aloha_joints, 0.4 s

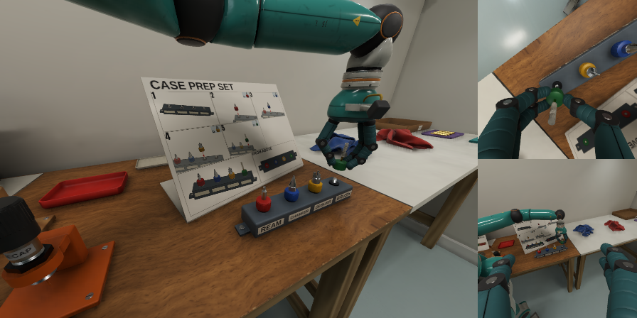R joints 34 61 52 138 -64 92 -71, 276 -248 430, 57 74 -35, 78 -62 -3, 126, tips 0 -75 146, 12 74 147, -12 74 147. L joints 92 34 -76 60 -89 86 166, 579 103 96, 1 0 -100, -51 86 0, 17, tips 0 16 145, 12 -18 146, -12 -18 146. Torso joints 483. Head 41 22. Camera 179 60 235, 70 60 -38, 65 -76 0
[1.609, 0.591, -1.318, 1.055, -1.558, 1.504, 2.898, 0.13, 0.000, 0.016, 0.145, 0.012, -0.018, 0.146, -0.012, -0.018, 0.146, 0.591, 1.064, 0.915, 2.409, -1.109, 1.602, -1.246, 1.00, 0.000, -0.075, 0.146, 0.012, 0.074, 0.147, -0.012, 0.074, 0.147, 0.483, 0.708, 0.391]

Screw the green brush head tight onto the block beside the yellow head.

[1.605, 0.593, -1.319, 1.059, -1.560, 1.500, 2.898, 0.01, 0.000, -0.001, 0.137, 0.012, -0.004, 0.142, -0.012, -0.003, 0.141, 0.591, 1.064, 0.915, 2.409, -1.109, 1.602, -1.246, 1.00, 0.000, -0.075, 0.146, 0.012, 0.074, 0.147, -0.012, 0.074, 0.147, 0.483, 0.707, 0.391]
